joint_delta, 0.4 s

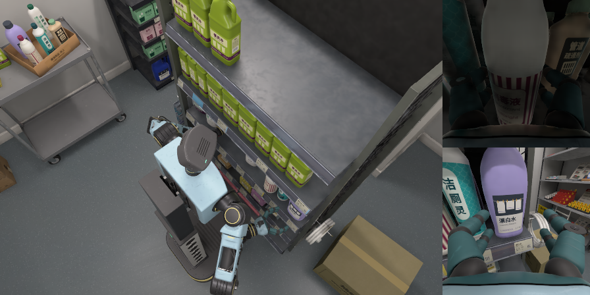R joints -62 33 -14 125 71 60 38, 287 -317 104, 94 -33 0, -33 -94 0, 85, tips 19 -50 131, 19 51 131, -19 51 131, -19 -50 131. L joints 4 50 -46 101 105 45 31, 541 263 96, 100 -1 0, -1 -100 0, 62, tips 19 38 131, 19 -41 131, -19 -41 131, -19 38 131. Torso joints 734. Base. Camera -180 -505 1655, 28 38 -88, 77 -64 -3

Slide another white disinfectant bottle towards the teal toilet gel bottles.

R500500500500500501501499t500500500i500500500m500500500r500500500 L499506505513512499489485t500476495i500538490m500538490r500466491 B500500500
